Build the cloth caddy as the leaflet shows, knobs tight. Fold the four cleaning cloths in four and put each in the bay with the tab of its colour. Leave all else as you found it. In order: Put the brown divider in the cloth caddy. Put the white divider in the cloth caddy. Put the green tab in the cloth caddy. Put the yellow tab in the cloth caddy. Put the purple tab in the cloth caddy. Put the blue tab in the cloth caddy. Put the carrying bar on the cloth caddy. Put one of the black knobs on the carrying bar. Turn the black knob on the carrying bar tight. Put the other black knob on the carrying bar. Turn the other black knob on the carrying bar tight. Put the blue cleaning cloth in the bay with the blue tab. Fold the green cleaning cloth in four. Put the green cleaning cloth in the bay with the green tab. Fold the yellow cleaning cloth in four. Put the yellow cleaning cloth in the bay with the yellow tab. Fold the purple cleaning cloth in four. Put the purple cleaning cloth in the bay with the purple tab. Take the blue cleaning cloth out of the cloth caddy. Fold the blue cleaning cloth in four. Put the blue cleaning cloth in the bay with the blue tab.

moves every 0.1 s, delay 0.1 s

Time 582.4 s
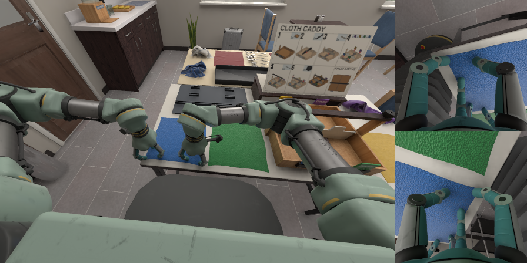C552 R497628317500600500465500406050t500467646i528517647m472516646e567571321 L450628322500600500483500599050t500533646i529484647m471484646e384550308 E505552

R499500500t500501500i499499500m501499500 L503500500t500481493i476514489m524514489
R499500501t500508498i490494497m510494497 L504499500t500481493i476514488m524514488
R498499500t500515495i482490492m518490492 Lt500486495i484509492m517510492
R498499501t500520492i476486487m524486487 L503498500t500510506i513493509m488493509
Rt500516494i481489490m519489490 L503499500t500511507i510492509m490493509
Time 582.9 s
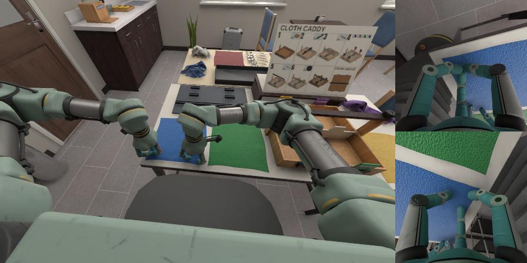C552 R496628317500600500465500406024t500478644i516509643m484510643e566571320 L451628322500600500483500599000t500511639i506498636m494498637e385550308 E505552

R498499500t500508498i492495497m508495497 L503499500t500508506i510492508m490493508
R498499500t500488507i512509509m488509509 L504499500i504497503m496497503
R498499500t500493505i504504506m495504506 L504499500t500519504i500500501m500500501
R498499501t500494505i508506507m492506507 L504499500t500539501
Rt500504500i498499500m502499500 L504500500t500529500i497502501m503501501
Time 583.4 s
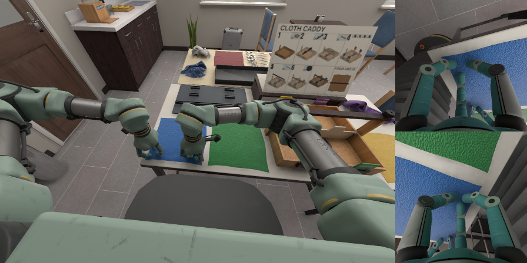C552 R495628318500600500465500406014t500482645i512507644m488507644e565571321 L452628322500600501483500599026t500527647i516491646m484491646e386550309 E505552

R499499501t500502502i501501502m499501502 L503501500t500508498
R499499501t500506499i496497498m504498498 L503500501t500490499i496502500m504502500
R498499501t500512495i488493493m512493493 L503499500t500489500
Rt500519490i478488485m521488485 L503499500t500488500i496502500m504503500
R498499500t500516490i481489486m519489486 L503499499t500488500
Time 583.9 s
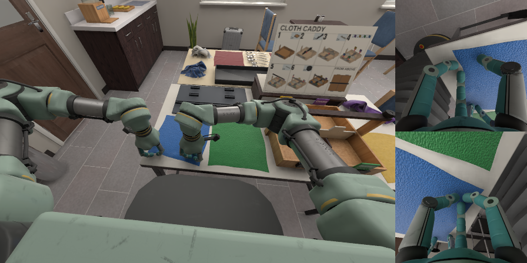C552 R494628318500600500465500406000t500492643i506503642m493504642e564571321 L453628323500600501483499599029t500540647i512493646m488493647e387550310 E505552

R499499500t500511494i486492491m514492491 L503500500t500494500i496503500m505503500
R498498500t500497504i504502505m496502505 L504500500t500494500i495503500m505503500
Lt500494500i495503500m505503500
R499498500t500500503i502501504m498501504 Li495503500m505503500
R500499500t500503501i498499501m502499501 L502500499t500494500i494503500m505503500
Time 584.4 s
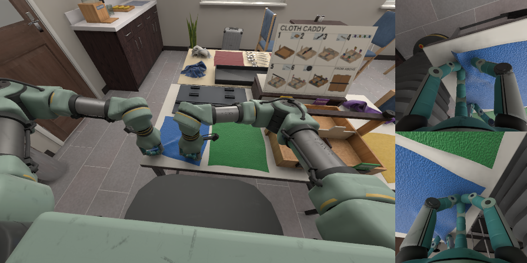C552 R494628319500600500465500406003t500491646i508505646m491505646e563571321 L454628323500600501483499599012t500527647i507497647m494496647e387550311 E505552

Rt500504500i496498500m503498500 Lt500494500i493503499m506503499
Rt500505500i496498500m504498500 Lt500494500
Rt500506500i495497500m504497500 Lt500494500
Ri495497500m505497500 Lt500494500
Rt500505499i494496499m506496499 Lt500494500
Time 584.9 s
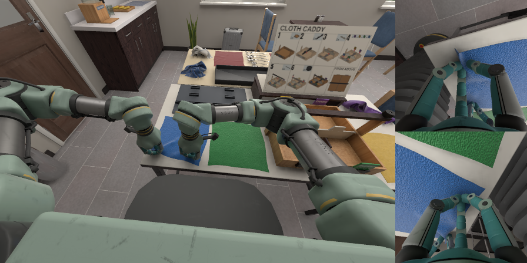C552 R493628319500600500465500406000t500495648i506504648m493504648e563570321 L454627324500600500483500599005t500518647i506498649m495498649e388550311 E505552

Rt500507497i494496497m506496497 Lt500494500
Rt500516491i483490489m517490489 Lt500494500
Rt500524486i474484480m526485480 Lt500493499
R501502499t500527482i470482474m529483475 Lt500493497i488505494m511506494
Lt500485491i477512485m521512485
R501500499 Lt500477486i469517475m530517475
R501496499 Lt500476485i468517473m531518473
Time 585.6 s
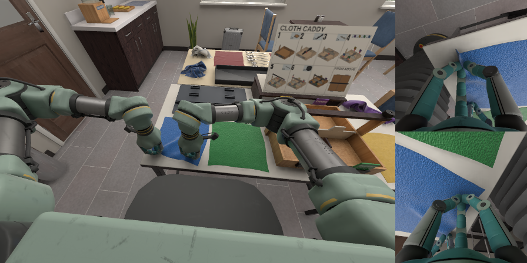C552 R493628319500600500465500406000t500496648i505504648m494504648e563570321 L454627324500600500483500599000t500513648i505498649m495498649e388550311 E505552

R501493498t500524484i473483477m527484477
R501492496500501501500t500512491i485489487m516490487 Lt500476486m531517474
R501493495t500501496i497496495m504497495
R502496493t500485500i510504499m491505499
R502498493500501500500t500495499i504501499m497502499
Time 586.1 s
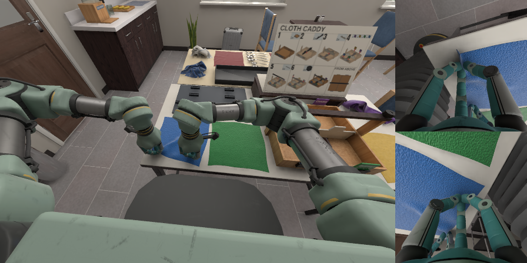C552 R493626318500600500464500407001t500491647i507504646m492504646e564569321 L454627324500600500483500599000t500513647i505498649m495498649e388550311 E505552

R502499492t500490500i509505500m491505500
R502499493t500496499i505503500m495503500
R501499493t500488499i511507500m489506500
R501499493t500495500i505503500m495503500
R501499492t500489500i510506500m490506500
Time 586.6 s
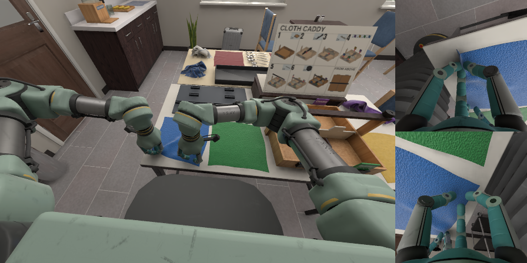C552 R494626316500600500464500407028t500477646i519511646m481511646e564570321 L454627324500600500483500599000t500513647i505498649m495498649e388550311 E505552

R502500493t500485500i514508500m486508500
R502501495t500486500
R501502497
Ri504502500
hold
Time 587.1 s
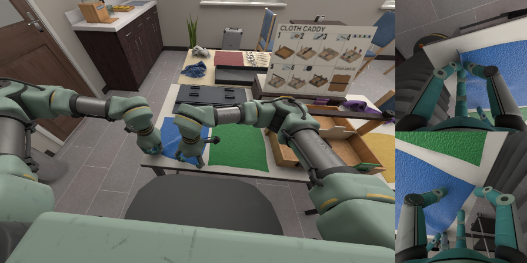C552 R494626314500600500464500407059t500462646i532519646m468518646e564571321 L454627324500600500483500599000t500513647i505498649m495498649e388550311 E505552

hold
R501500500
R501501500
R501503499
R501504499
R501504499
hold
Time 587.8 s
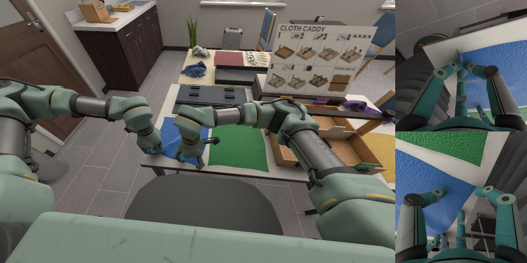C552 R494628314500600500464500407060t500462646i533519646m468519646e564571321 L454627324500600500483500599000t500513647i505498649m495498649e388550311 E505552

hold
hold
R501500500t500503499i496498499m504498499
R502500501t500512497i485491496m514492496
Rt500520494i476486490m524486491
R502499502t500521493i475485489m525486489
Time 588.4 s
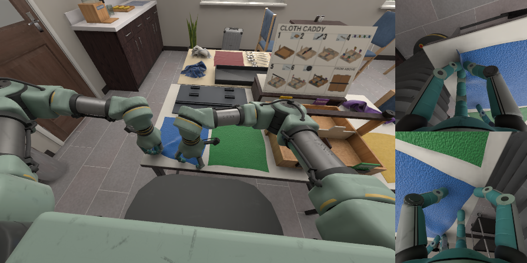C552 R494628315500600500464500407042t500470645i524514644m476514644e564572321 L454627324500600500483500599000t500513647i505498649m495498649e388550311 E505552

Rt500517494i481489491m519489491
R502498502t500491506i513507508m487507508
R502499502i517510510m484510510
R502499502t500489506i514509508m486508508
R502499502t500499501m495503503
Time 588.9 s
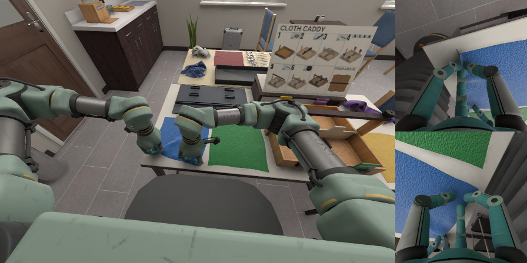C552 R494628315500600500464500407030t500476646i520511645m481511645e564571321 L454627324500600500483500599000t500513647i505498649m495498649e388550311 E505552

Rt500479503i499500501m501500501
R502500502t500468501
R502500502t500479500i497498500m503498500
R502501502t500500498i497498500
R502500502t500511499i496498500m504497500
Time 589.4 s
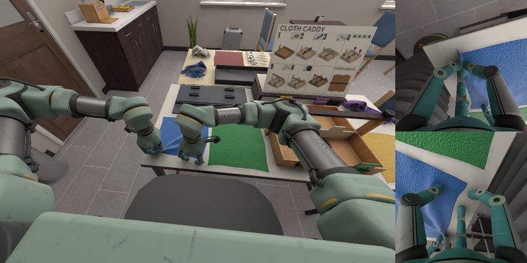C552 R495628317500600500464500407046t500452647i520511646m481511646e565571321 L454627324500600500483500599000t500513647i505498649m495498649e388550311 E505552

Rt500512500i497498500
R501499501t500512500i496498500m504498500
R501500501t500512500i496498500m503498500
R502500502t500512500i496498500m504498500
R502500502t500512500i496498500m504498500
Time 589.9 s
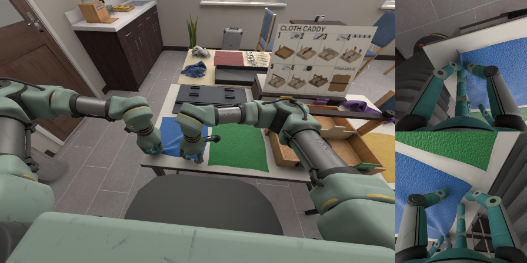C552 R495628317500600500464500407028t500469646i515509646m485509647e565571321 L454627324500600500483500599000t500513647i505498649m495498649e388550311 E505552

R502500502t500512500i496498500m504498500
Rt500512500i496498500m504498500
R501500501t500502499i495497498m505497498
R502500501t500509495i484490491m516490491
R502500502t500516491i476486483m525486483
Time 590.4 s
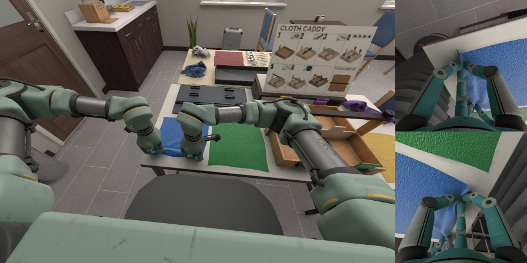C552 R495628318500600500464500407008t500486646i509506646m491506646e565571321 L454627324500600500483500599000t500513647i505498649m495498649e388550311 E505552

Rt500518490i477487482m524487482
hold
Rt500516491
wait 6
R501496500 L501499500
R502494501 L501497502
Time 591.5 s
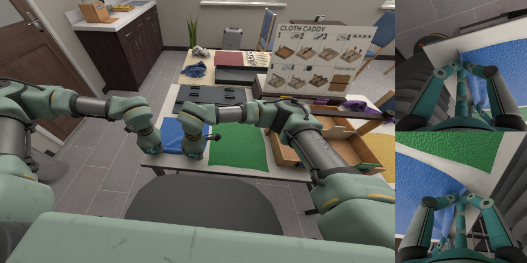C552 R496628319500600500464500407000t500488644i505503644m495502644e566571321 L454627324500600500483500599000t500513647i505498649m495498649e388550311 E505552

R502490503 L501493504
R502488505 L502489505
R502485506500499500500 L502485506
R503484506 L502483507
R503483507 L502482509
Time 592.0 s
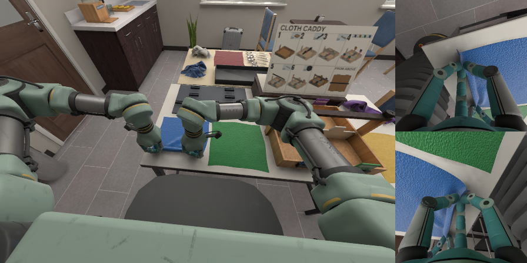C552 R496625320500600500464500407000t500488644i505503644m495502644e566568321 L454625325500600500483500599000t500513647i505498649m495498649e388549311 E505552

R504483508500499500500 L503481510
R504483510 L503482511500501500500
R504483511500498500500 L503482511
R504483511 L503483512
R504483511501498500500 L503484512
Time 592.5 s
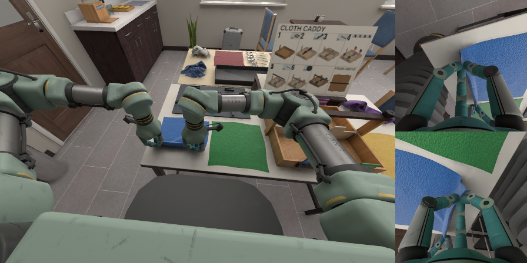C552 R497619324500600500466500406000t500488644i505503644m495502644e567562322 L455618329500600500484500599000t500513647i505498649m495498649e389544312 E505552

R504484512 L503484513
R504484512501498500500 L503485513
R504486513 L503486514e507488504
R504487514500498500500 L503487515500501500500e509488505
R505488515500498500500 L504488516e510490506
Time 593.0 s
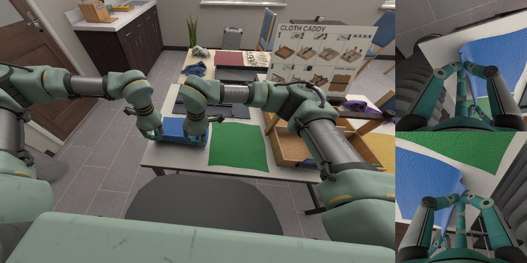C552 R498613329500600500468500405000t500488644i505503644m495502644e568557322 L456613335500600500484500599000t500513647i505498649m495498649e391540313 E505552

R505489515 L504489517
R505490516500498500500 L504490517
R505490516500498500500 L503491517
R505491516500498500500 L503492517
R505493516500498500500 L504493517500501501500
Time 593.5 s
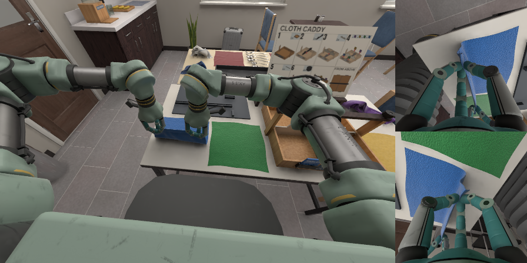C552 R499611335500600500470500405000t500488644i505503644m495502644e568555322 L457610341501600500485500599000t500513647i505499649m495498649e393539314 E505552

R505496517500498500500 L504496517
R505499517500498500500e499502500 L504499517
R505501517501498500500 L504502518
R505503517501497500500 L503504518501501500500
R505504517 L503504518
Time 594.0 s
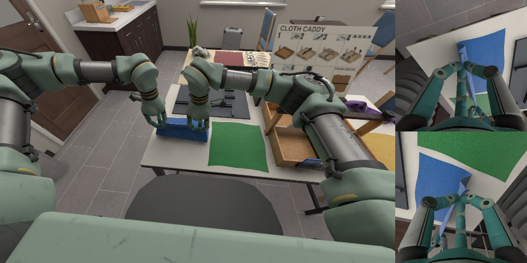C552 R501610342500600500473500404000t500488644i505503644m495502644e568554322 L458610348500600500486500599000t500513647i505499649m495498649e397538317 E505552

R506506517500497500500 L503505517
R506507516 L504505517
R506507516500498500500 L504507517
R505508515 L504508516
R505510514501498500500 L503510515500501500500
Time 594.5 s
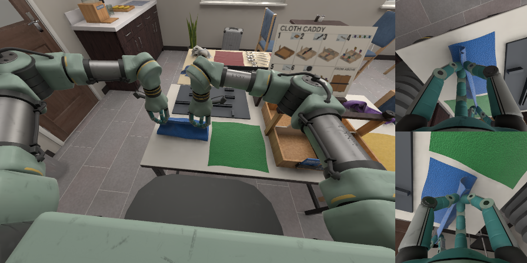C552 R503612349500600500476500403000t500488644i505503644m495502644e568554322 L459612355500600500487500599000t500513647i505499649m495498649e401540319 E505552

R504511513 L502511514
R504512512500498500500 L502512513
R504513512 L503512513
R505514512500498500500 L503513513
R505514511 L503514512
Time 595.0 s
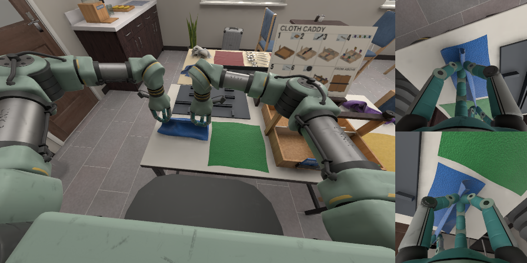C552 R504617354500600500478500402000t500488644i505503644m495502644e566557322 L460617361500600500488500599000t500513647i505499649m495498649e404543321 E505552

R505514510 L502514512
R504513509 L502513510
R503512508500499500500 L501512509
R503510506 L501510507
R503508504 L501508505
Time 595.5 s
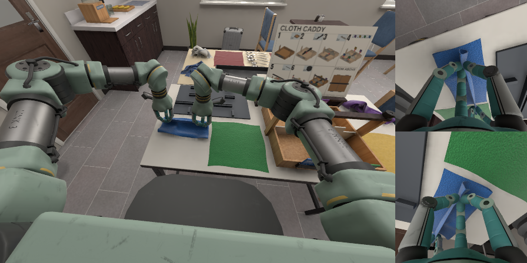C552 R504622358500600500480500402000t500488644i505503644m495502644e565560322 L461622366500600500488500599000t500513647i505499649m495498649e407546323 E505552

hold
R502502501
hold
R502499499
hold
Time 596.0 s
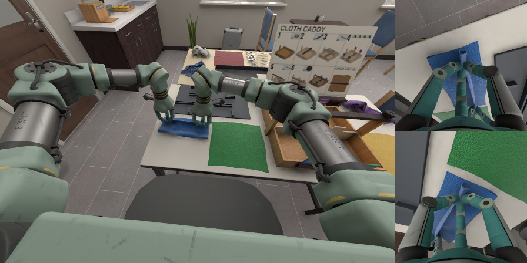C552 R505624360500600500480500402000t500488644i505503644m495502644e564561322 L461624367500600500488500599000t500513647i505499649m495498649e408547323 E505552

hold
R502498498
R502497497 L500497498
R502496496 L500496496
R502496495 L500495495
R501496494 L499495494
R501496494 L499495493
R501497494 L499497493
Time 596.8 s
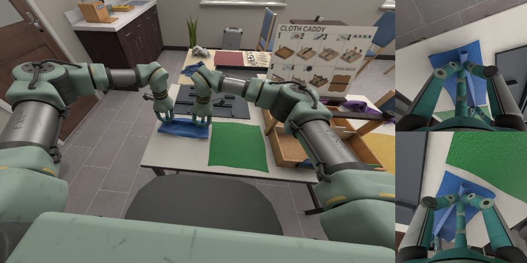C552 R505624359500600500480500402000t500488644i505503644m495502644e565560322 L461624366500600500488500599000t500513647i505499649m495498649e407547323 E505552

R501498494 L499498492
R501500494 L499500493
R501501494 L499501493
R502501495 L500501494
R502501496 L500501495
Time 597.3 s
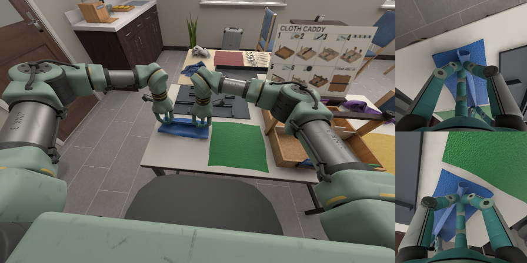C552 R504624357500600500480500402000t500488644i505503644m495502644e566561322 L461624364500600500488500599000t500513647i505499649m495498649e406547322 E505552

hold
hold
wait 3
Rt500514492i480489485m520489485 L499498498500501500500t500479487i472515477m528515477
Rt500506497i491495494m509496494 Lt500489493i486506488m513507488
Rt500497501i505503501m495504501 Lt500500498i504496496m496497496
